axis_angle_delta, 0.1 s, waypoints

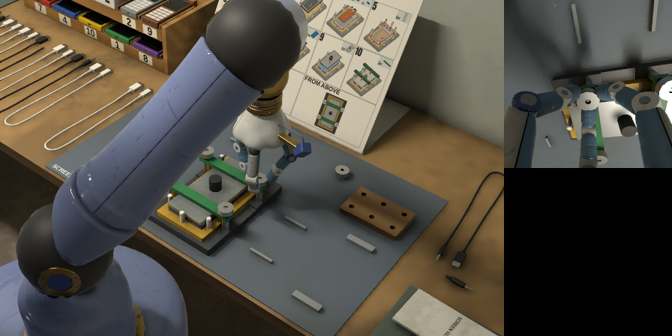R 459 17 65, 0 0 -100, -79 62 0, 20, tips 0 -18 146, 16 9 146, -15 10 146. Base. Camera -268 -530 865, 60 47 -65, 63 -78 2

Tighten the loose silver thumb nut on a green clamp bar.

position: 0.1 0.0 0.1; rotation: 0.00 0.00 -1.00 30.0; gripper: 0.5; thumb: 0.0 0.8 -0.3; index: -1.2 -0.6 -0.6; middle: 1.2 -0.8 -0.7
base: 0.0 0.0 -0.1
